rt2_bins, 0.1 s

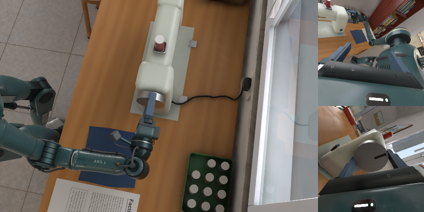R 463 -363 190, 70 71 0, 13 -13 98, 89. L 304 72 498, -14 -86 -48, -90 -8 42, 110. Camera 313 -670 1122, 17 28 -94, 83 -56 -2

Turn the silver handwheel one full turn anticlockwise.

0 128 128 128 128 128 128 66 128 128 128 128 128 128 0
